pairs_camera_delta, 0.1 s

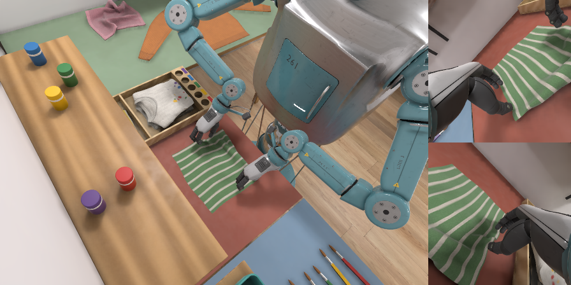R -34 -18 978, -12 51 85, -82 44 -38, 36, tips 15 22 124, 21 72 125, 4 73 125. L 117 128 904, -13 51 85, 83 -42 38, 50, tips 15 -14 124, 21 -79 126, 4 -79 125. Base. Camera 866, 11 -51 -85

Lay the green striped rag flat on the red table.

R: position x=-3 y=+4 z=-1 rotation rx=-0.3 ry=+1.3 rz=+2.1 grip=+2 thumb thumb_x=+0 thumb_y=-1 thumb_z=+0 index index_x=+0 index_y=+1 index_z=+0 middle middle_x=+0 middle_y=+0 middle_z=+0 | L: position x=-8 y=+3 z=-2 rotation rx=+0.0 ry=-0.1 rz=+0.1 grip=-1 thumb thumb_x=+0 thumb_y=+0 thumb_z=+0 index index_x=+0 index_y=+0 index_z=-1 middle middle_x=+0 middle_y=+0 middle_z=+0
